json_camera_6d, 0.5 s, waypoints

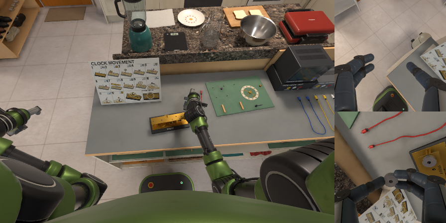R 125 -67 972, -9 -6 99, -26 97 3, 15, tips 0 -17 128, 12 15 130, -12 15 130. L -558 34 638, -41 5 91, 66 -67 33, 67, tips 0 43 145, 12 -41 147, -12 -41 147. Base. Camera 983, 0 -45 -90
{"right": {"position": [0.125, -0.067, 0.972], "rotation": [0.961, 0.255, 0.105, -0.260, 0.965, 0.030], "gripper": 0.015, "thumb": [0.000, -0.017, 0.128], "index": [0.012, 0.015, 0.130], "middle": [-0.012, 0.015, 0.130]}, "left": {"position": [-0.558, 0.034, 0.638], "rotation": [-0.632, -0.736, -0.242, 0.658, -0.675, 0.335], "gripper": 0.067, "thumb": [0.000, 0.043, 0.145], "index": [0.012, -0.041, 0.147], "middle": [-0.012, -0.041, 0.147]}, "base": [0.000, 0.000, 0.000]}

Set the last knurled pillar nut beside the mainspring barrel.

{"right": {"position": [0.127, -0.067, 0.972], "rotation": [0.961, 0.255, 0.106, -0.260, 0.965, 0.030], "gripper": 0.000, "thumb": [0.000, -0.012, 0.125], "index": [0.012, 0.010, 0.128], "middle": [-0.012, 0.009, 0.127]}, "left": {"position": [-0.555, 0.033, 0.637], "rotation": [-0.630, -0.737, -0.244, 0.658, -0.674, 0.336], "gripper": 0.066, "thumb": [0.000, 0.042, 0.145], "index": [0.012, -0.041, 0.146], "middle": [-0.012, -0.041, 0.146]}, "base": [0.000, 0.019, 0.000]}
